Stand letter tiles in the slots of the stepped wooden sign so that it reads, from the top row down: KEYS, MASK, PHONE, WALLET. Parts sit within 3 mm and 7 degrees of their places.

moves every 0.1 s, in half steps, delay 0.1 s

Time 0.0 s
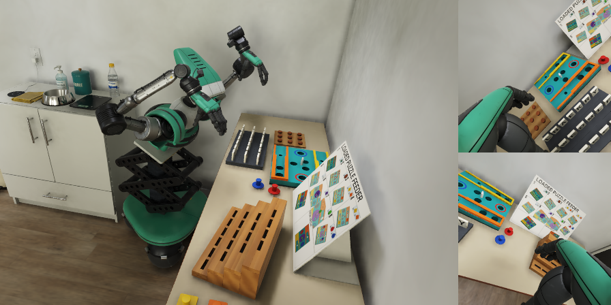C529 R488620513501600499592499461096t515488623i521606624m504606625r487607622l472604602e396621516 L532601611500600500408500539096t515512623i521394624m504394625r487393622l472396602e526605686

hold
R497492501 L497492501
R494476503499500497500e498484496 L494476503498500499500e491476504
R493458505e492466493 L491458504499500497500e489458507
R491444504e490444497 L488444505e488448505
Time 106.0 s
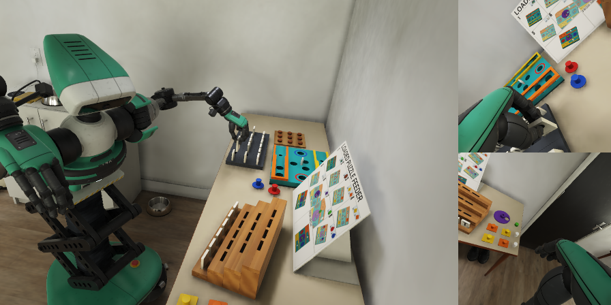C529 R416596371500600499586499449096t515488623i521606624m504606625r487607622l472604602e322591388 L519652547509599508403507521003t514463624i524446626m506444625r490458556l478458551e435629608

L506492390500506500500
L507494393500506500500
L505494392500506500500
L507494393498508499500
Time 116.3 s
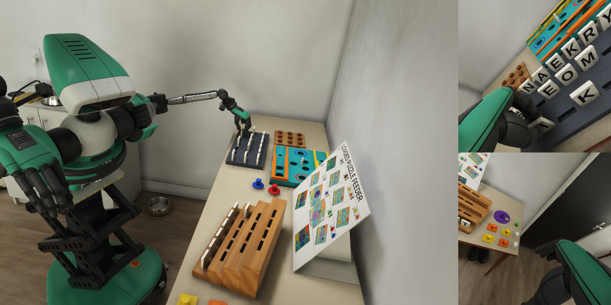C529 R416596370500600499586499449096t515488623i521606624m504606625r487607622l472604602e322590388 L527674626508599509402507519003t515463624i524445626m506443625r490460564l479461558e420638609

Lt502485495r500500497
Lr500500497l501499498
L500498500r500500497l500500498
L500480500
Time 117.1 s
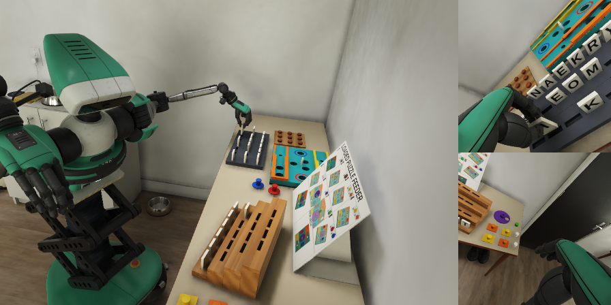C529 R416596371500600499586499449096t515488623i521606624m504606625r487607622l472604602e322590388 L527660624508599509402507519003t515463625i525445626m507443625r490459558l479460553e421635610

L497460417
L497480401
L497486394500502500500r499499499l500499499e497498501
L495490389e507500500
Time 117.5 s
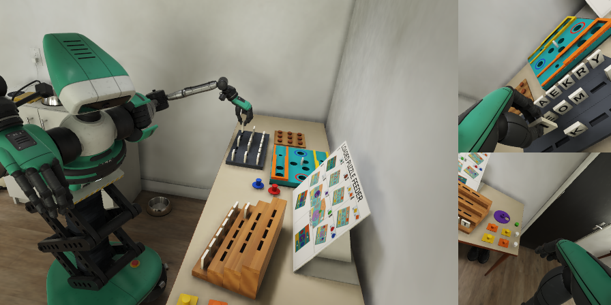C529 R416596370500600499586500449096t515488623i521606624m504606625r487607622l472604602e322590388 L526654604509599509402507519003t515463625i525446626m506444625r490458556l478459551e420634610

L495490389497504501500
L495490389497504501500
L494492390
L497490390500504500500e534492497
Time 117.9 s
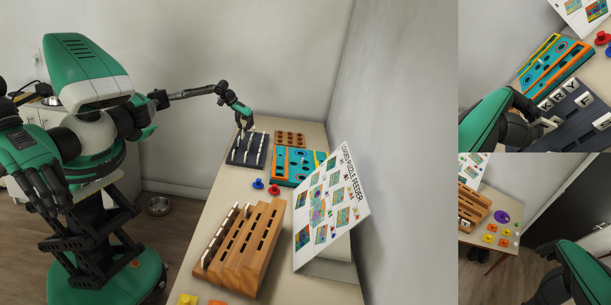C529 R416596371500600499586499449096t515488623i521606624m504606625r487607622l472604602e322590388 L525652580509599509402507521003t515463625i525446626m506444625r490458556l478458551e423632610

L497490390500506500500e542492495
L497490390e548490493
L495490389497504501500e552484491
L494492390497504501500e559482486
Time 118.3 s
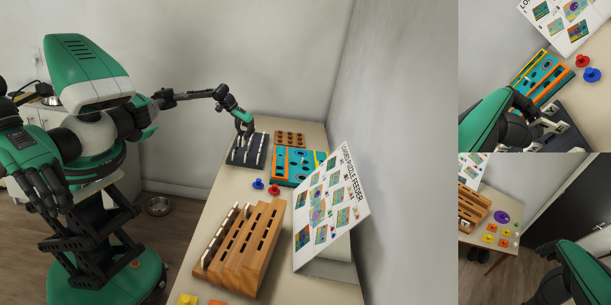C529 R416596371500600499586499449096t515488623i521606624m504606625r487607622l472604602e322590388 L525650557509599508403507524003t515463625i525446626m506444625r490458556l478458551e433630608

L494492390500506500500
L497492390500506500500
L497492390
L496492391498504499500
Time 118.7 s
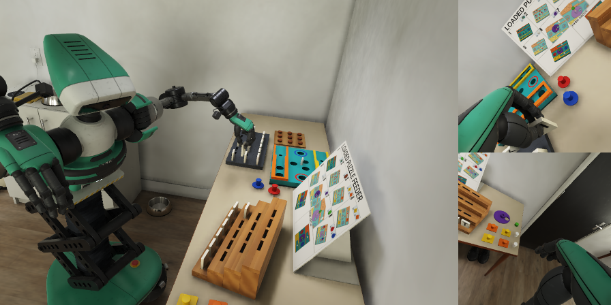C529 R416596370500600499586499449096t515488623i521606624m504606625r487607622l472604602e322590388 L524649533509599508404507527003t515463625i525446626m506444625r490458556l478458551e448625603

L494492390498506499500
L494492390
L495492389500504500500t503485494i497509496m499506497r500499500
L497494390500504500500e574474428
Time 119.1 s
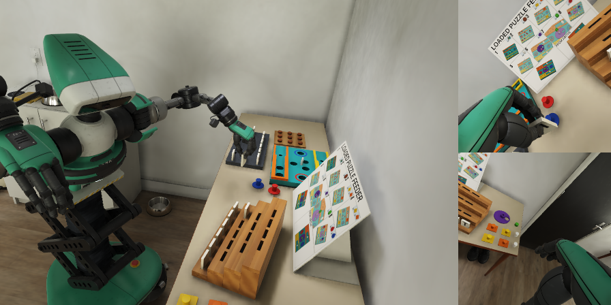C529 R416596371500600499586499449096t515488623i521606624m504606625r487607622l472604602e322590388 L523647509509599507405507530003t515463625i524446626m506444625r490458556l478458551e465621591

L497494390500504500500e567472424
L496492391499504497500e561474415
L496494391499504497500e554480415
L497492390498504499500e548478405
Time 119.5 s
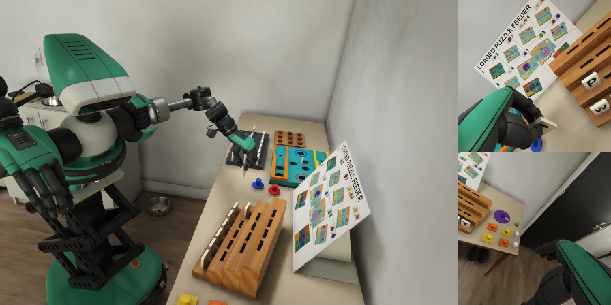C529 R416596370500600499586499449096t515488623i521606624m504606625r487607622l472604602e322590388 L523646486510599507406507533003t515463624i524446626m506444625r490457556l478458551e478615573

L496494391e541482406
L494494390498502499500e533484403
L494494390498504499500e525484401
L496496391
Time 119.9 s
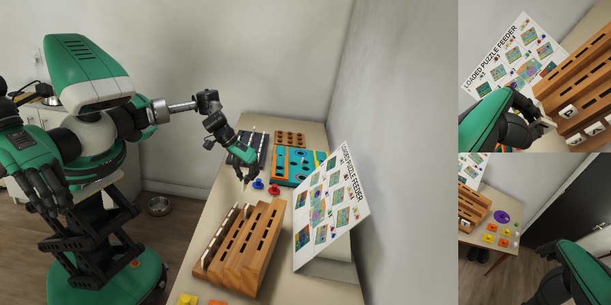C529 R416596370500600499586499449096t515488623i521606624m504606625r487607622l472604602e322590388 L522645462510599506406507535003t515463624i524446626m506444625r490457556l478458551e486611552

L496502399
L498528420
L498558448
L501568475
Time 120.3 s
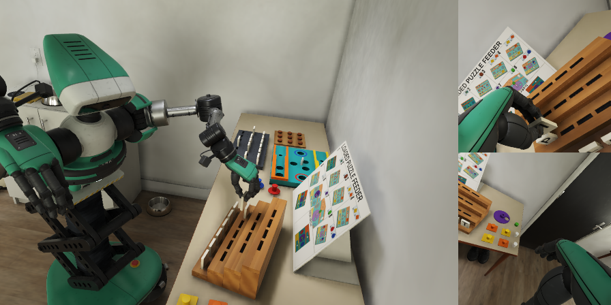C529 R416596370500600499586499449096t515488623i521606624m504606625r487607622l472604602e322590388 L521651444510599506407507535003t515463624i524446626m506444625r490457556l478458551e487613535

L501560494e502516497
L498534499e501508498
hold
hold
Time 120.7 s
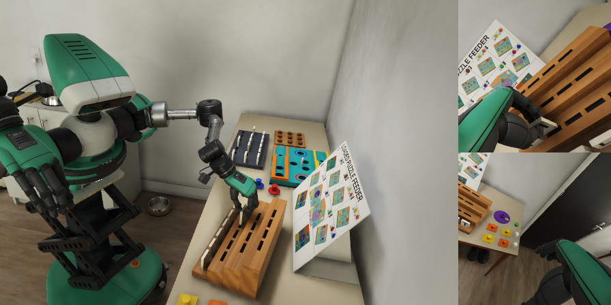C529 R416596371500600499586499449096t515488623i521606624m504606625r487607622l472604602e322590388 L521659443510599506407507535003t515463624i524446626m506444625r490457556l478458551e488616535

hold
L501506503500496500500
L498512503501490503500
L499510502
L500504500500496500500
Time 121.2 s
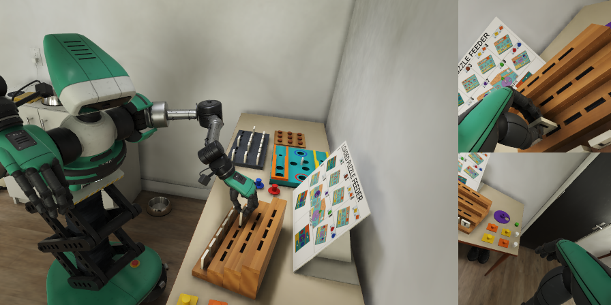C529 R416596370500600499586499449096t515488623i521606624m504606625r487607622l472604602e322590388 L521661444509599507405506531003t515463624i524446626m506444625r490457556l478458551e488616534

hold
hold
L497498501
L497500501
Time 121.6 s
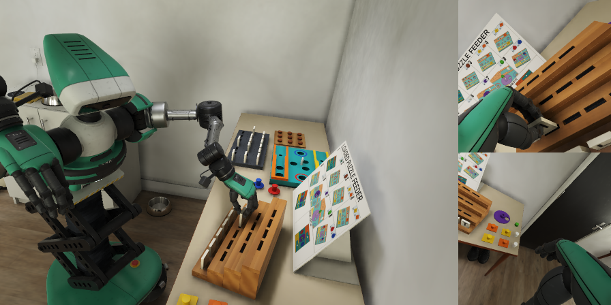C529 R416596370500600499586499449096t515488623i521606624m504606625r487607622l472604602e322590388 L521661444509599507405507530003t515463624i524446626m506444625r490457556l478458551e488616534

L498504499
L500506500499500502500
L500510500
L499512502
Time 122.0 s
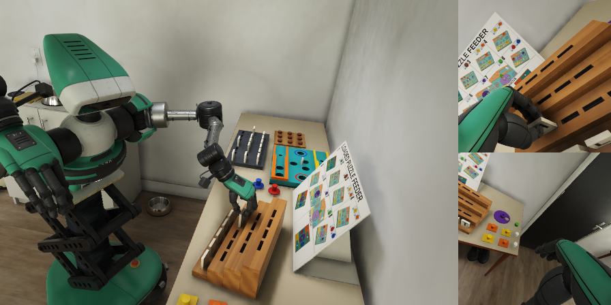C529 R416596370500600499586499449096t515488623i521606624m504606625r487607622l472604602e322590388 L521662443508599506405506530003t515463624i524446626m506444625r490457556l478458551e488617534

L499514502
L500514500
L500510500
hold
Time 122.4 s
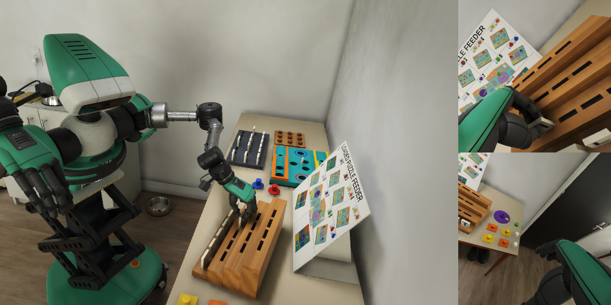C529 R416596370500600499586499449096t515488623i521606624m504606625r487607622l472604602e322590388 L521665443508599506405506530003t514463624i524446626m506444625r490457556l478458551e488618534

Lt502485495
hold
Lt502489497i499507498m500504499
L497500501t501496499i500502499m500501499
Lt500501500i500499500m500499500
Lt500501500i499499500m500499500
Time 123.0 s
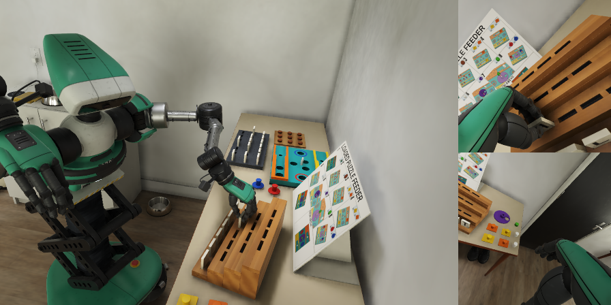C529 R416596370500600499586499449096t515488623i521606624m504606625r487607622l472604602e322590388 L520665444508599506405506530005t514464625i525445626m506443625r490457556l478458551e488618534

Lt500502500i499498500m500498500
Lt500502500i500498500m500498500
Lt500503500i500497500m500497500
L500496500t500501500i500497500m500499500r500500501l500500501
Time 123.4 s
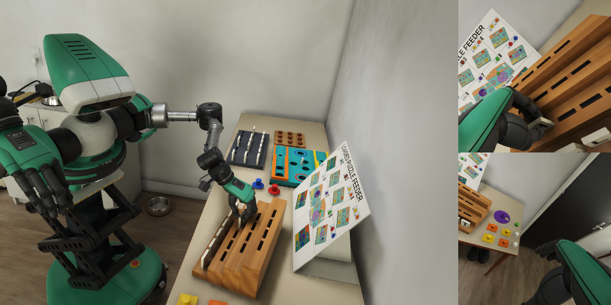C529 R416596370500600499586499449096t515488623i521606624m504606625r487607622l472604602e322590388 L520665444508599506405506530010t514466625i524442626m506440625r490457556l478458551e488618534

L500478500t501501500i500497500r500502504l500501504
L500458504t501501500i500497500m500499501r500501503l501503504
L501446522t501504500i500496500m500496501r500502506l500501504e497472517
L504446541m501496500l500500503
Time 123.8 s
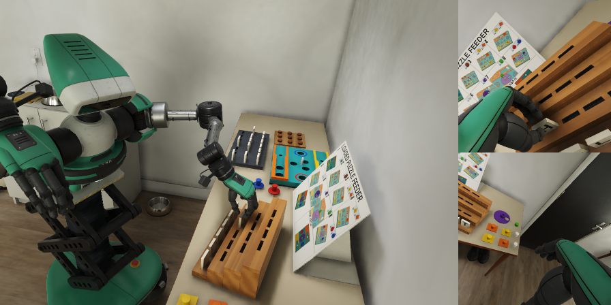C529 R416596370500600499586499449096t515488623i521606624m504606625r487607622l472604602e322590388 L520658445508599506405506530015t515468625i524438626m506438626r490459560l478461555e488615535

L506462573r500500504l500500503
L510482598r500500502
L513492609502498501500r500500502l501500502
L512494611r500500502
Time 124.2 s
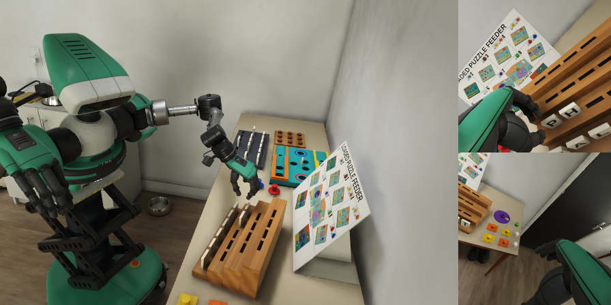C529 R416596371500600499586500449096t515488623i521606624m504606625r487607622l472604602e322590388 L522653464509599506405506530020t515471625i524436626m507436625r490460564l478461558e486615553

L510494610502498501500l501500501e469506602
L510494610500498500500r500500501e461508600
L510496610500496500500l500501501e455514594
L512498611e449516588
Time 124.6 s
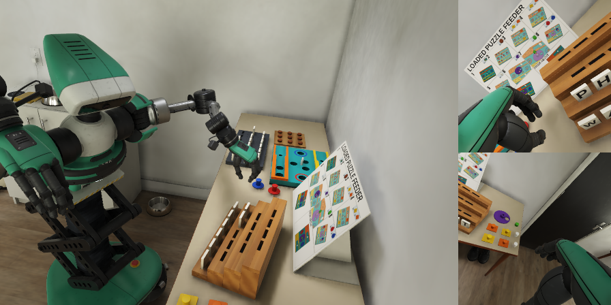C529 R416596370500600499586499449096t515488623i521606624m504606625r487607622l472604602e322590388 L525652487509599506404507528020t515471625i524436626m507436625r490460566l479461559e478617574

L513498609502496501500e445514579
L511498608
L511498608502496501500
L510500610
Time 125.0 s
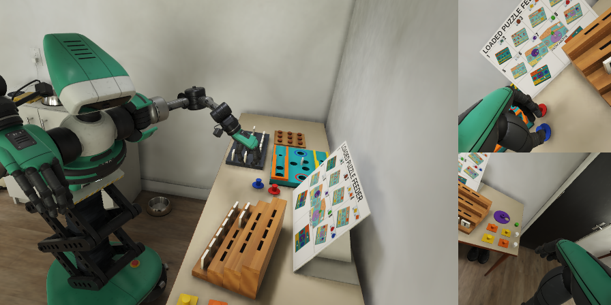C529 R416596370500600499586499449096t515488623i521606624m504606625r487607622l472604602e322590388 L527652511509599507404507526020t515471625i524436626m507436625r490460566l478461560e465621591

L512500611501496498500
L513500609501496498500
L513502609500496500500
L513502609502496501500e438518536
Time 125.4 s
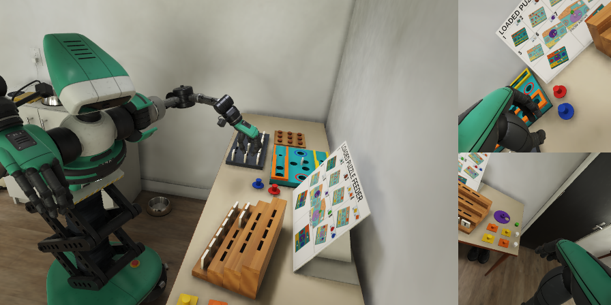C529 R416596370500600499586499449096t515488623i521606624m504606625r487607622l472604602e322590388 L530652534509599508403507523020t515471625i524436626m507436625r490460566l478461560e450624602

L510502610e440522528
L511502608500496500500e442520524
L512504611e448516518
L512504611e453512514
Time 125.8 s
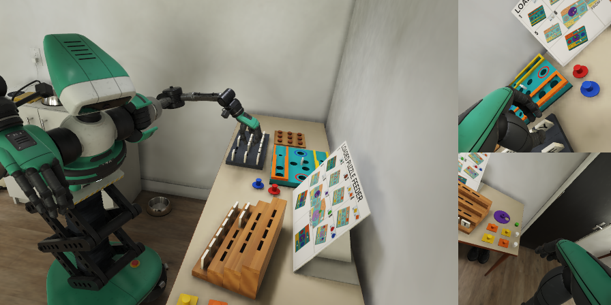C529 R416596370500600499586499449096t515488623i521606624m504606625r487607622l472604602e322590388 L532653558509599508402507521020t515471625i524436626m507436625r490460566l478461560e438628607

L512506611501498498500e459512511
L513506609501496498500e468512507
L513504609
L510510607502498501500
